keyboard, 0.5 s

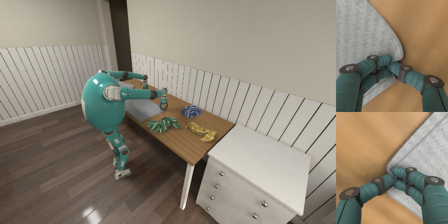R -12 851 1448, 0 100 0, -100 0 -2, 0, tips 0 -5 140, 12 8 143, -12 9 143. L -283 851 1886, 1 100 0, 52 0 85, 0, tips 0 5 140, 12 -8 143, -12 -7 143. Base. Camera 1666, 2 52 85, 100 -5 0

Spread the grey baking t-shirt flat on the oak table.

R> f2 thumb 0 -2 3 index 0 0 1 middle 0 0 2 L> f3 thumb 0 5 5 index 0 -3 3 middle 0 -3 3
